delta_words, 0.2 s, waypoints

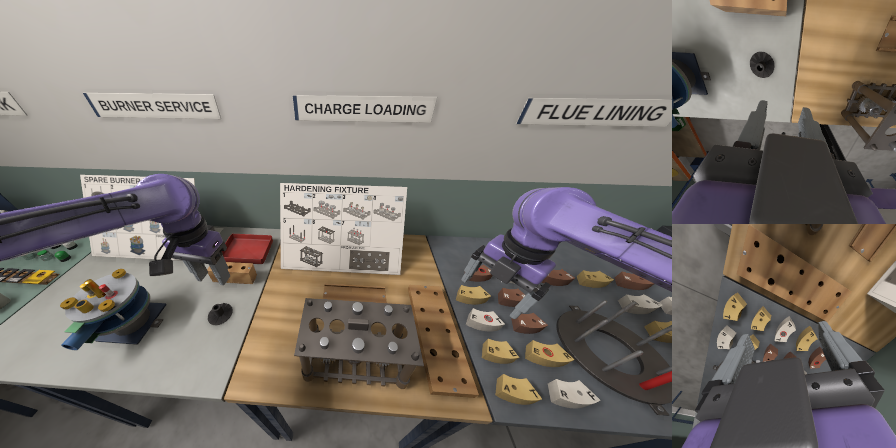R 332 415 279, -1 100 -1, -56 0 83, 94. L -284 415 325, 0 100 0, 98 0 -19, 47. Base. Camera 1482, 0 63 78, 100 0 0

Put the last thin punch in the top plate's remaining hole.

R right 6 away 3 tipright 1 L left 1 B500500500
